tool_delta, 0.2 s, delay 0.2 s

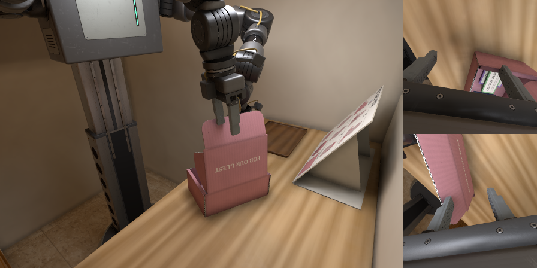R 54 214 479, 14 99 3, 40 -3 -92, 59. L 132 398 674, 8 100 0, 41 -3 -91, 109. Base. Camera 488, -1 45 90, 100 3 0

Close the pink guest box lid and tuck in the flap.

R497473533492500500501 L500499510504500501501 B500500500
